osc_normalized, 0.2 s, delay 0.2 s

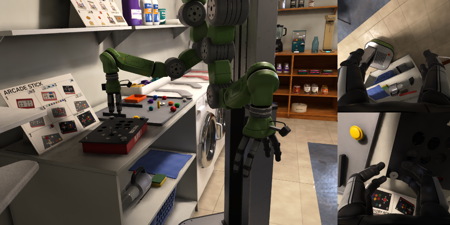R 470 -219 99, -1 2 -100, 15 99 2, 36, tips 19 -26 146, 18 26 147, -18 25 146, -18 -26 147. L 85 439 75, 0 0 -100, 92 39 0, 126, tips 18 74 147, 18 -74 147, -18 -74 147, -18 74 147. Base. Camera 498 1123 477, -20 -93 -29, -97 23 -5

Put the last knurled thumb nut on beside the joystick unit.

[0.166, -0.322, 0.005, 0.000, -0.006, 0.484, 0.42, 0.000, 0.000, 0.000, 0.000, 0.000, 0.000, 0.000, 0.000, 0.000, 0.000, 0.000, 0.000, 0.000, 0.000, 0.000, 0.000, 0.000, 0.000, -1.00, 0.000, 0.000, 0.000, 0.000, 0.000, 0.000, 0.000, 0.000, 0.000, 0.000, 0.000, 0.000, 0.000, 0.000, 0.000]
